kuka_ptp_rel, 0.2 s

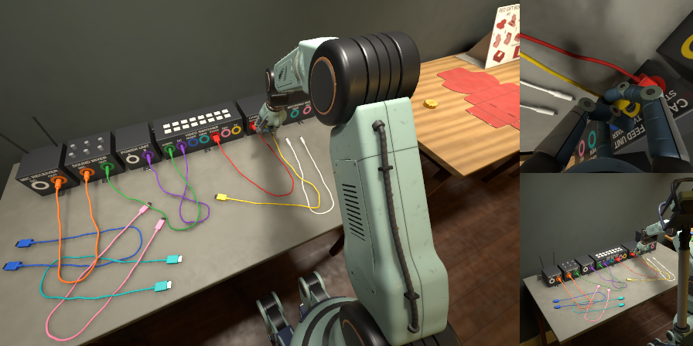R joints 10 30 83 4 40 -16, 606 -107 44, 27 -3 -96, 96 6 27, 14, tips 0 28 103, 9 0 131, -7 -2 130. Torso joints 166. Base. Camera 49 180 589, 56 -25 -79, -41 -91 0

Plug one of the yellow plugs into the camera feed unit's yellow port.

PTP_REL {A1 0.10, A2 0.85, A3 -1.35, A4 0.17, A5 0.62, A6 -0.17}
GRIP(10.3)
